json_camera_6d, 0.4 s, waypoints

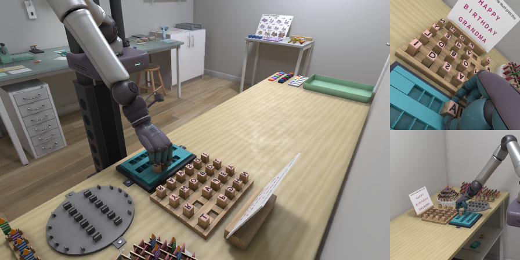R -104 103 723, -2 86 50, 77 33 -54, 11, tips 15 28 124, 15 65 125, 7 44 62, -10 43 56, -22 42 51. Camera 503, 2 -86 -51
{"arm": {"position": [-0.104, 0.103, 0.723], "rotation": [0.636, -0.380, 0.672, 0.772, 0.330, -0.544], "gripper": 0.011, "thumb": [0.015, 0.028, 0.124], "index": [0.015, 0.065, 0.125], "middle": [0.007, 0.044, 0.062], "ring": [-0.010, 0.043, 0.056], "little": [-0.022, 0.042, 0.051]}}

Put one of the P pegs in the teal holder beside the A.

{"arm": {"position": [-0.091, 0.085, 0.701], "rotation": [0.629, -0.383, 0.676, 0.777, 0.336, -0.532], "gripper": 0.013, "thumb": [0.015, 0.026, 0.124], "index": [0.015, 0.067, 0.125], "middle": [0.007, 0.042, 0.070], "ring": [-0.010, 0.041, 0.060], "little": [-0.022, 0.040, 0.055]}}
